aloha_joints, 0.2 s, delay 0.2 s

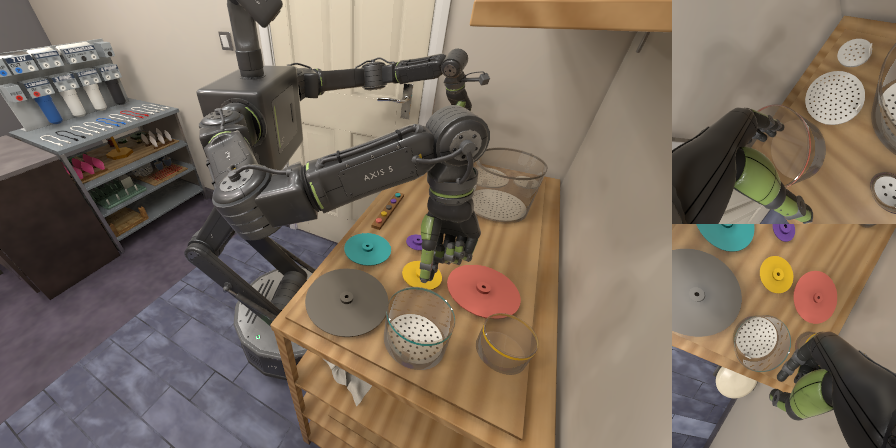R joints 94 58 -74 75 82 -103 -51, 500 -452 255, -14 -59 -80, 39 71 -59, 4, tips 16 33 124, 16 60 125, 7 44 74, -10 40 66, -22 39 59. L joints 87 39 -71 69 58 -99 76, 607 316 208, -15 -19 -97, -60 -76 24, 96, tips 15 12 123, 21 -104 125, 4 -104 125, -13 -103 121, -28 -103 103. Torso joints 405. Base. Camera 436 -818 635, -19 76 -62, 98 22 -3
[1.511, 0.678, -1.245, 1.208, 1.016, -1.732, 1.323, 1.00, 0.015, 0.012, 0.123, 0.021, -0.104, 0.125, 0.004, -0.104, 0.125, -0.013, -0.103, 0.121, -0.028, -0.103, 0.103, 1.637, 1.008, -1.294, 1.307, 1.432, -1.791, -0.895, 0.04, 0.016, 0.033, 0.124, 0.016, 0.060, 0.125, 0.007, 0.044, 0.074, -0.010, 0.040, 0.066, -0.022, 0.039, 0.059, 0.405, 0.000, 0.000, 0.000]

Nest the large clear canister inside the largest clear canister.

[1.473, 0.782, -1.287, 1.256, 0.938, -1.616, 1.296, 1.00, 0.015, 0.009, 0.124, 0.021, -0.103, 0.125, 0.005, -0.104, 0.125, -0.013, -0.104, 0.121, -0.028, -0.103, 0.103, 1.632, 1.012, -1.294, 1.315, 1.427, -1.782, -0.892, 0.04, 0.016, 0.033, 0.124, 0.016, 0.059, 0.125, 0.007, 0.044, 0.074, -0.010, 0.040, 0.066, -0.021, 0.039, 0.058, 0.407, 0.000, 0.000, 0.000]
